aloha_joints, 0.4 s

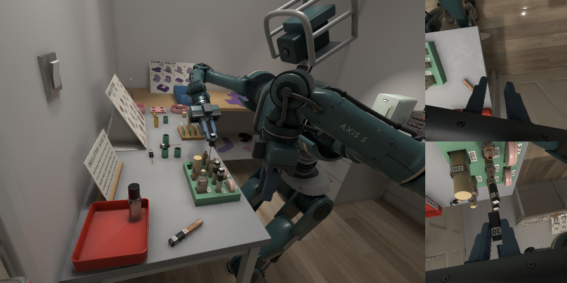R joints 97 52 -96 129 120 -40 -34, 319 -12 992, -11 78 -61, -99 -13 1, 17. L joints 103 81 -76 127 109 -110 29, 310 331 1034, 0 -1 -100, 35 94 -1, 28. Torso joints 337. Base. Camera 551 634 1305, -31 -85 -43, -95 29 11
[1.803, 1.414, -1.323, 2.216, 1.905, -1.919, 0.513, 0.26, 1.689, 0.915, -1.675, 2.257, 2.089, -0.693, -0.590, 0.15, 0.337, 0.000, 0.000, 0.000]

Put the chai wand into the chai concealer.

[1.802, 1.414, -1.324, 2.217, 1.903, -1.917, 0.513, 0.26, 1.580, 0.942, -1.648, 2.265, 2.152, -0.643, -0.755, 0.11, 0.338, 0.000, 0.000, 0.000]
